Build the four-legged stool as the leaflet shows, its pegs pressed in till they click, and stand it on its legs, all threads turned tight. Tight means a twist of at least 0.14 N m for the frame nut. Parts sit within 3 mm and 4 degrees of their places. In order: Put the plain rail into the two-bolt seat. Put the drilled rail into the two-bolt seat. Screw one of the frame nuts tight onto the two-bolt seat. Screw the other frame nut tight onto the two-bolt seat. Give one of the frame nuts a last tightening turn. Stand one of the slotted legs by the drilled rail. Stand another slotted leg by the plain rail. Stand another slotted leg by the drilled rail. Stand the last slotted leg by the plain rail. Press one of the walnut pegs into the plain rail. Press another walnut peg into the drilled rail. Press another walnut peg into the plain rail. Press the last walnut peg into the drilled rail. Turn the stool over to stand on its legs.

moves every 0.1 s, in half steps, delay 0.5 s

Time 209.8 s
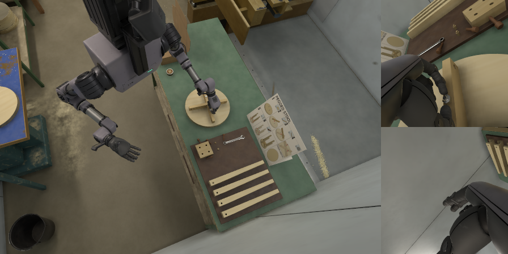C566 R434759335549417472568556453096t515488623i526605624m505606625r484606622l460602603e343772422 L556871453499600500443500582007t516469608i522437609m505456574r489460566l473462559e487785517

Lt500499500i500501500
Lt500496500i500504500
hold
Li500504500
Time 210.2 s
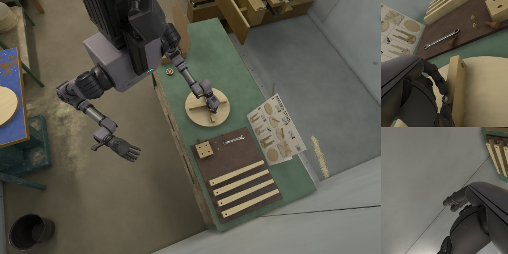C566 R434759335549417472568556453096t515488623i526605624m505606625r484606622l460602603e343772422 L556871454500600500428500569007t516469608i522437609m505456574r489460566l473462559e481787514

Lt500498500i500504500
Lt500499499i500503499
Lt501490495i499510494m500500498r500500498l500500498
Lt503483490i499516489m500500497r500500497
L499500501500504500500t503481489i499518487m500500497l500500497
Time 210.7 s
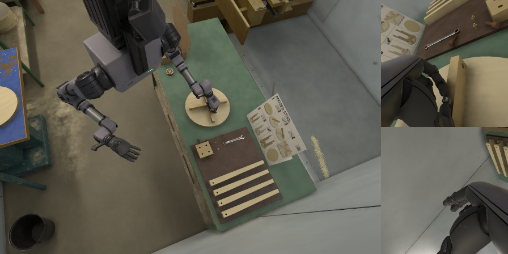C566 R434759334549417472568556453096t515488623i526605624m505606625r484606622l460602603e343772422 L556871453500600500428500569002t516466608i522441609m505456574r489460566l473462559e481787514

L500500500500532500500t503480489i498519487m500500497r500500497
L500502500501562501500m500500497r500500497l500500498
L501502499501576501500m500500497l500500498
L499502499500578500500i498520487m500500497r500500497l500500498
L496502499499580501500
L494502500500578503500i499520486m500500497r500499497l500499498
L493502504501570501500t504487494i498518488m500500497l500499498
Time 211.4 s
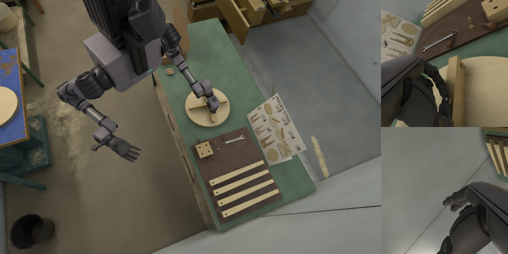C566 R434759334549417473568556453096t515488623i526605624m505606625r484606622l460602603e343772422 L556872453500600500435500576000t516465607i522442609m505456571r489460563l473462556e483786516

L497500503500562500500i499516490m500500497r500499498l500499498
L497500503500550503500t501505504i500496503m500500509r500501509l500501507
L497502506500528503500t501502503
Lt503500501i500502500m500500508r500501507l500501506
